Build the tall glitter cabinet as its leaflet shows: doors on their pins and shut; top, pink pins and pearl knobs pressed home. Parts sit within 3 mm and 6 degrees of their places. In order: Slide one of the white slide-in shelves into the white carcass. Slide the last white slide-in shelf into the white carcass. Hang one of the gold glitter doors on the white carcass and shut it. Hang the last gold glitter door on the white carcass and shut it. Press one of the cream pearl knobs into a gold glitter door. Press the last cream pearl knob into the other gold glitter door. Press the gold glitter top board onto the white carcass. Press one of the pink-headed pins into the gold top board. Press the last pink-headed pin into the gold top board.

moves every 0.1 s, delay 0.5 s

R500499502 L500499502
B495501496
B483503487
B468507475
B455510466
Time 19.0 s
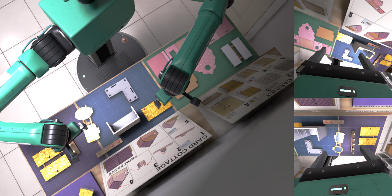C579 R426755260500600501427500431110e336723271 L519734298500600499427500431110e560693381

B448512461
B448512460
B454511464
B464509472
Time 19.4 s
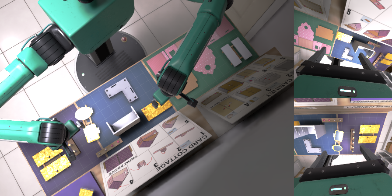C579 R420756263499600501426500433110e332723275 L515735299499600500426500433110e558693382

B480505484
hold
hold
hold
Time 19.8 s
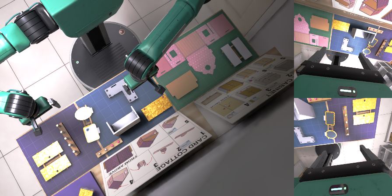C579 R392755286500600500419500442110e309724304 L490733311500600499418500442110e545692387

hold
hold
hold
hold
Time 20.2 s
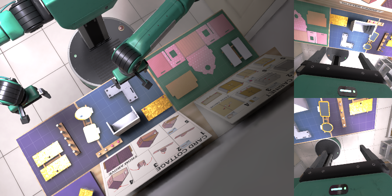C579 R385755294500600501416500445110e299723320 L483734315500600499416500445110e539693389

hold
hold
hold
L513506508500500500495
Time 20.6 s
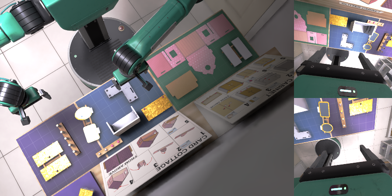C579 R384755294500600501416500445110e298723320 L483734315500600499416500445110e539693389

L528514514500500499488
L543523520501500499500
L551527524501500499492
L555529526501500498500e533517532
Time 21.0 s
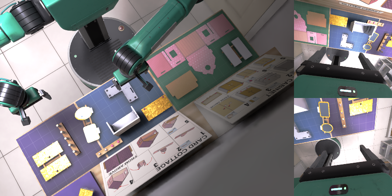C579 R385755293500600501416500445110e298723320 L483734314500600500416500445110e539693389

L554529527502500498492e530516533
L553529527502500498500e528518534
L554530527502500498492e526520534
L554529526501500498500e523520534
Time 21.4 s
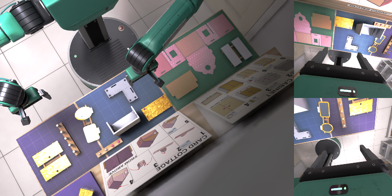C579 R385755293500600501416500445110e298723320 L493740319501600500416501445098e547696395

L555529526501500498492e521519535
L554529526501500498500e518519534
L555530526502500498494e516519534
L555529526502500498500e513519532
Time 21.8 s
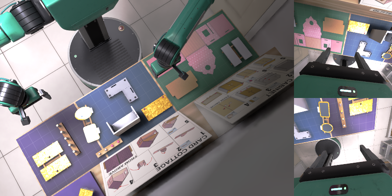C579 R385755293500600501416500445110e298723320 L517753329503600502416504445082e561704410

L555529526501500498500e511518531
L554530527501500498500e509518529
L554529526501500498500e507516526
L555530526502500498500
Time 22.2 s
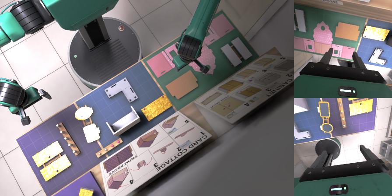C579 R385755293500600501416500445110e298723320 L543767341506600504416507446060e570712425

L553529525501500498497
L553529526501500497500
L554528526501500497500
L555529526501500498500e501510513
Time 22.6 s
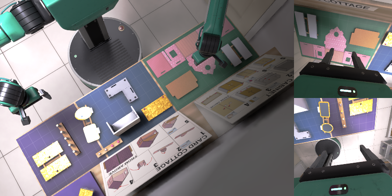C579 R385755293500600501416500445110e298723320 L563778350508600506417510446060e575720439

L552529525501500498500
L543525520501500498500
L530521515
L515515508
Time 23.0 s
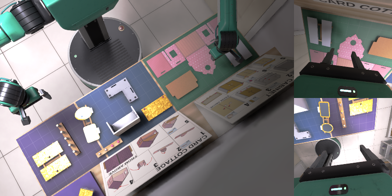C579 R385755293500600501416500445110e298723320 L586791361511599508417513446057e577727449

L505509503500500499500
hold
hold
hold
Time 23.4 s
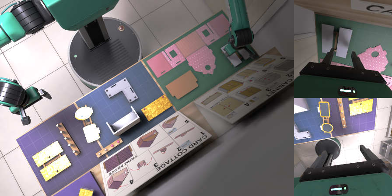C579 R385755293500600501416500445110e298724320 L610805371513599510417516446057e577732454

hold
hold
hold
hold
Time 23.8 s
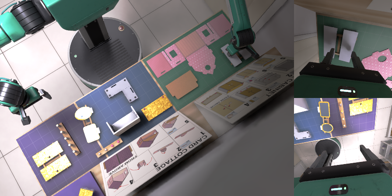C579 R385755293500600501416500445110e298724320 L613809373514599510417517446057e578734454

L498498501
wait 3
L498513497
L496525493499500499500
L497524494
L499513498499500500500
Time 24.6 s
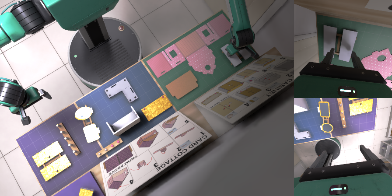C579 R385755293500600501416500445110e298724320 L612808373514599510417517446057e578733454

L499505501
hold
hold
L500499501500500500460
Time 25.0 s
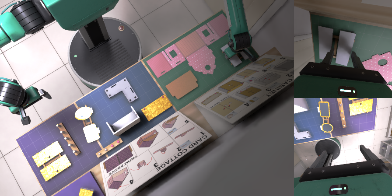C579 R385755293500600501416500445110e298724320 L611814371514599509417517446057e578735452

L500499501500500500460
L499499501500500500460
L499499500500500500490
L499499500500500500490
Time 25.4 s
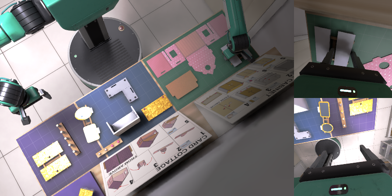C579 R385755293500600501416500445110e298724320 L611817370514599509417517446057e578737452

L500499501500500500490
hold
hold
hold
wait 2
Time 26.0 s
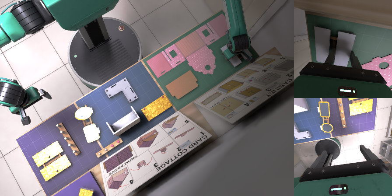C579 R385755293500600501416500445110e298724320 L611817370514599509417517446047e578737451

L494486500499496499500
L486473498498491499500
L471472495496480497500
L458480492494469496500e500491500
L453488488493464496500e500493494
L453492486493463496500e499493489
L454495485493462496500e499497484
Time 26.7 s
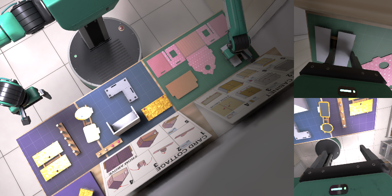C579 R385755293500600501416500445110e298724320 L611817370514599509418517446047e578736452

L454494483492462496500
L454495482492462497500
L455498483492462497500
L456497483492463497500
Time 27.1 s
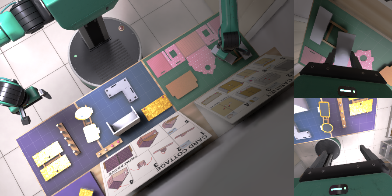C579 R385755293500600501416500445110e298723320 L595806367516598507447515416047e578732454

L456498482492463497500
L456498482491463497500
L457498482491462497500e494498468
L457498482491463497500e492497465
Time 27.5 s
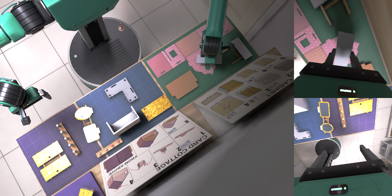C579 R385755293500600501416500445110e299724320 L578805361518598506493507401047e577731447

L457498481491463497500
L456499481491463498500
L457499481491462498500
L458499481491462498500
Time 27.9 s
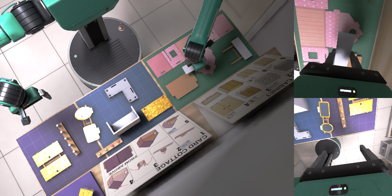C579 R385755293500600501416500445110e299724320 L557804352519598505552494415047e576731436

L458499481490463498500
L458499481490463498500e481502462
L458499480490463498500
L457499480490463498500
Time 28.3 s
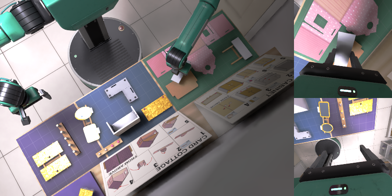C579 R385755293500600501416500445110e298723320 L541804345521598503584484449047e572731421

L458500480490463499500
L459499479490463499500
L459499480490464499500
L458500479489463499500
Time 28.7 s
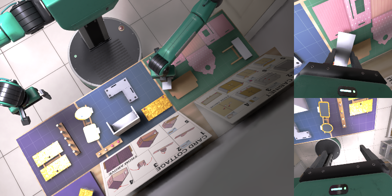C579 R385755293500600501416500445110e298723320 L520804335522598502597478509047e566733406

L459500479489463499500e467505467
L460500479489463499500e467504470
L460500478489463499500
L460501477489463500500
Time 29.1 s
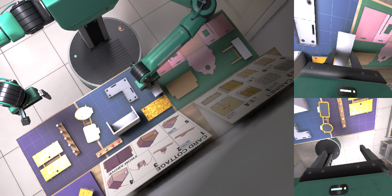C579 R385755293500600501416500445110e298723320 L502804326523597501577481561047e555735390

L461500476488464500500
L463501473488464500500
L466501470489465500500
L475501471491471500500
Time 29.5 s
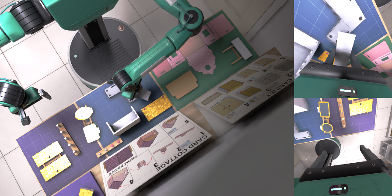C579 R385755293500600501416500445110e298723320 L487804318525597499540490591047e542737376

L485501473492478500500e470510487
L496500481495487500500e482511493
L502499491e492507497
L503499498
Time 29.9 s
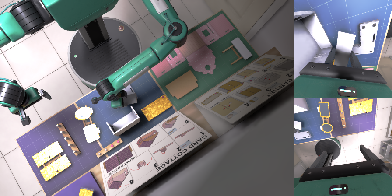C579 R385755293500600501416500445110e298723320 L468805305526597497480508598047e526741365

hold
hold
hold
hold
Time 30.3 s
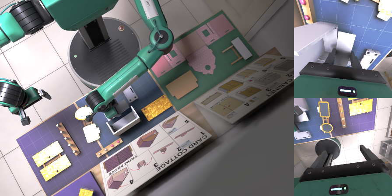C579 R384755293500600501416500445110e299723320 L460806294527596497449517585047e513744360

hold
hold
hold
hold
L501499502
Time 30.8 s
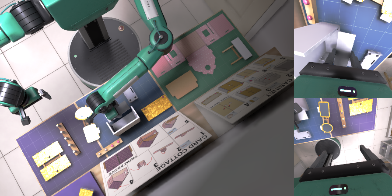C579 R385755293500600501416500445110e299723320 L461806293527596496449518584047e513745360

hold
L501499502500499500500
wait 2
L503499498
L506500495499500501500
L506501495495500506500
L503500497491500511500
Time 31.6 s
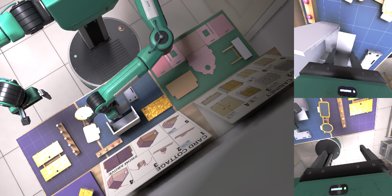C579 R385755293500600501416500445110e299723320 L461806293527596497449517584047e514745360

L502499498491500512500
L502499499494500510500
L501499498
L502500498499500502500
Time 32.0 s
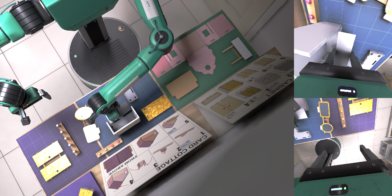C579 R385755293500600501416500445110e299723320 L462806292527596496448518584047e514745360

L503499496
L504499496
L503499497
L502500498
